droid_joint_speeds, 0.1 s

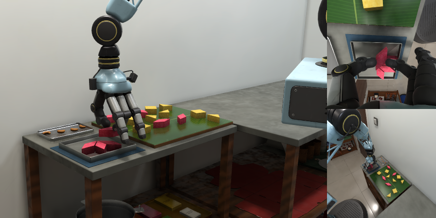R joints 26 48 29 110 -38 35 -130, 672 -32 840, -4 1 -100, -93 37 4, 21, tips 0 -24 158, 30 97 176, 0 20 161, -30 97 176. Torso joints 534. Camera 99 906 1174, 39 -89 -24, -91 -41 2

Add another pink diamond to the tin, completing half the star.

[0.01, 0.00, 0.00, 0.00, 0.00, 0.00, -0.01, 0.96, 0.000, 0.000, 0.000, 0.000, 0.000, 0.000, 0.000, 0.000, 0.000, 0.000, 0.000, 0.000, 0.000]
